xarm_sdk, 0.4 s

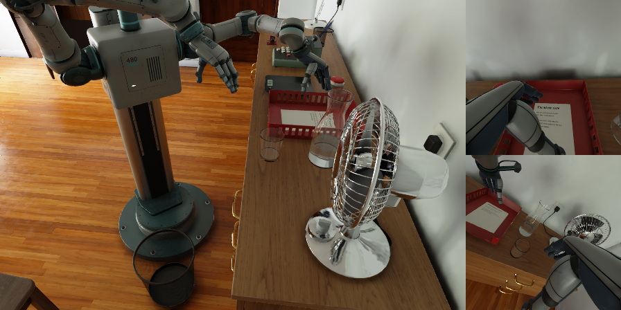R 416 120 1032, 0 0 -100, 81 59 0, 93, tips 15 -10 122, 21 103 119, 4 105 123, -13 105 119, -28 101 98. L 446 516 915, 35 -16 -92, -14 -98 12, 93, tips 15 10 122, 21 -103 119, 4 -105 123, -13 -106 119, -28 -102 98. Camera 1097 -268 1429, -63 41 -65, 54 84 1
right.set_servo_cartesian([416.0, 119.6, 1032.0, 180.0, 0.0, 126.1])
right.set_gripper_position(850)
right.move_thumb(14.8, -9.7, 122.0)
right.move_index(21.3, 103.4, 119.1)
right.move_middle(3.9, 105.1, 122.9)
right.move_ring(-12.6, 105.4, 119.5)
right.move_little(-28.4, 101.5, 98.4)
left.set_servo_cartesian([446.0, 516.4, 914.6, 172.4, -21.3, -5.2])
left.set_gripper_position(850)
left.move_thumb(15.0, 9.8, 122.0)
left.move_index(21.3, -103.4, 119.1)
left.move_middle(4.0, -104.9, 122.9)
left.move_ring(-12.6, -105.6, 119.4)
left.move_little(-28.3, -101.6, 98.4)

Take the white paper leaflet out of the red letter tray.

right.set_servo_cartesian([416.0, 119.7, 1032.1, 179.9, 0.0, 126.1])
left.set_servo_cartesian([435.8, 513.8, 863.4, 178.3, -5.1, -30.0])
